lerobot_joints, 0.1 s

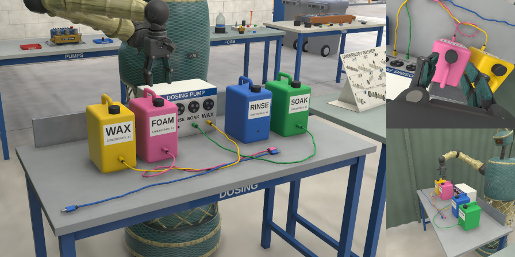R joints 143 66 44 116 110 86 42, 613 -396 305, -2 0 -100, -1 -100 0, 60. Torso joints 693. Base. Camera 2029 -1114 719, -80 49 -35, 52 85 1
{"j1.pos": 142.8, "j2.pos": 65.6, "j3.pos": 44.0, "j4.pos": 116.0, "j5.pos": 109.7, "j6.pos": 86.1, "j7.pos": 41.5, "grip.pos": 54, "t1.pos": 693.4, "forward.pos": 0.0, "left.pos": 0.0, "turn_left.pos": 0.0}

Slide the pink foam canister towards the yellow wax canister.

{"j1.pos": 145.8, "j2.pos": 70.1, "j3.pos": 42.9, "j4.pos": 121.8, "j5.pos": 108.0, "j6.pos": 87.6, "j7.pos": 44.2, "grip.pos": 54, "t1.pos": 693.5, "forward.pos": -0.1, "left.pos": 0.0, "turn_left.pos": 0.0}
